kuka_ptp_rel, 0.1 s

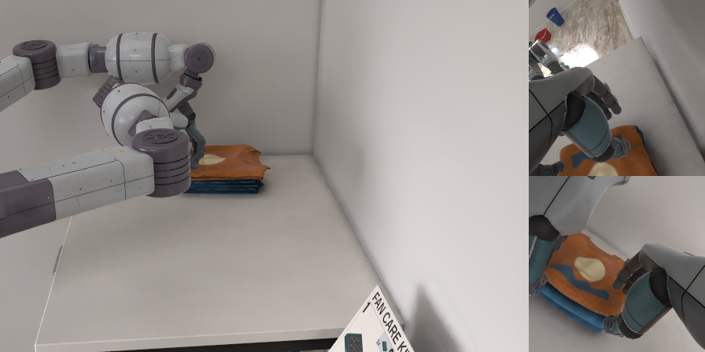R joints 128 -9 -88 86 40 -104 99, 728 333 98, 25 -5 -97, 95 -19 25, 52, tips 21 22 153, 30 94 155, 5 94 155. L joints 140 55 -100 78 105 -115 -160, 760 472 100, 23 -2 -97, 97 -7 24, 47, tips 21 -25 153, 30 -92 154, 6 -92 154. Torso joints 269. Base. Camera 265 -1342 775, 36 85 -39, 93 -38 3

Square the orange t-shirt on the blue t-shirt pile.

R: PTP_REL {A1 1.68, A2 0.12, A3 -0.40, A4 -0.81, A5 2.63, A6 1.13, A7 0.00}
R: GRIP(60.4)
L: PTP_REL {A1 2.67, A2 -1.44, A3 -4.20, A4 -1.69, A5 2.44, A6 -0.21, A7 -1.14}
L: GRIP(60.0)
